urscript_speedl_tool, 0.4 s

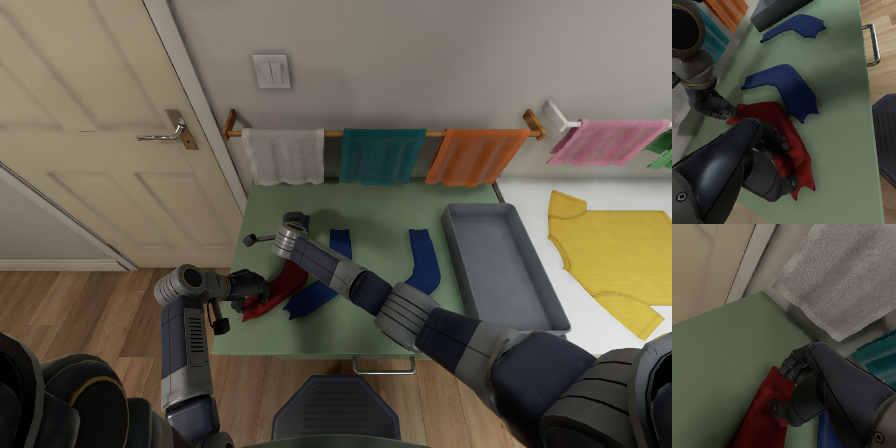R -131 725 459, -1 99 12, -9 -12 99, 38, tips 15 20 124, 21 73 125, 4 73 125, -13 74 122, -28 76 109. L -221 725 246, -10 99 -8, -78 -13 -61, 37, tips 15 -21 124, 21 -73 125, 4 -73 125, -13 -74 122, -28 -76 110. Base. Head 0 55. Camera 1559, 0 82 57, 100 0 0

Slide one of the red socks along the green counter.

speedl(in_tool([0.000, 0.010, -0.030, 0.16, -0.01, 0.00]), a=5) # right
rq_move(130) # right
set_thumb([0.000, -0.010, 0.000]) # right
set_index([0.000, 0.007, 0.000]) # right
set_middle([0.000, 0.007, 0.000]) # right
set_ring([0.000, 0.007, 0.000]) # right
set_little([0.002, 0.008, 0.000]) # right
speedl(in_tool([-0.001, 0.008, -0.029, 0.17, -0.01, 0.00]), a=5) # left
rq_move(132) # left
set_thumb([0.002, 0.011, 0.000]) # left
set_index([0.000, -0.010, 0.000]) # left
set_middle([0.000, -0.010, 0.000]) # left
set_ring([0.000, -0.009, 0.000]) # left
set_little([0.000, -0.010, -0.002]) # left
set_base([0.000, 0.000, 0.000])
set_head([0.00, 0.00])
